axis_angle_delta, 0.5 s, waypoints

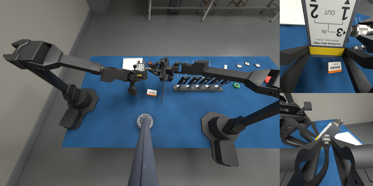R 304 30 180, 9 93 -35, 99 -7 8, 19. L 278 77 135, 61 -32 -72, -7 -93 36, 60. Camera -99 12 647, 43 9 -90, 20 -98 0

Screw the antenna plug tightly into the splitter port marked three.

right position: 0.1 0.0 0.0; gripper: 1.5
left position: -0.1 0.0 -0.1; rotation: 0.81 0.20 -0.56 0.7; gripper: 5.5
